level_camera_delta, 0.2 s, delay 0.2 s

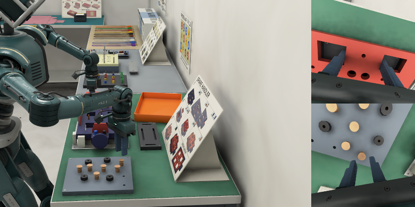R -111 702 1437, -1 100 0, -60 -1 80, 30. L -303 752 2107, 1 100 0, -9 0 100, 76. Base. Camera 763, 1 34 94, 100 -2 0

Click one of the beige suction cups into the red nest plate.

R500507497500503500500 L500500500500500500490 B500500500
